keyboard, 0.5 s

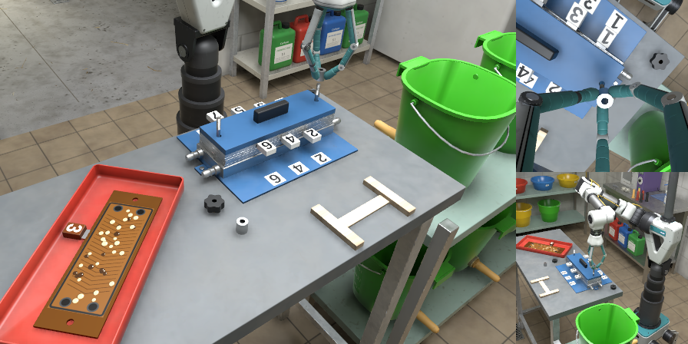R 159 452 884, 0 100 0, 75 0 66, 13, tips 0 -10 199, 14 8 199, -11 7 199. Base. Camera 587, 4 63 77, 100 -7 0

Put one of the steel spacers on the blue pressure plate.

> a1 s3 x13
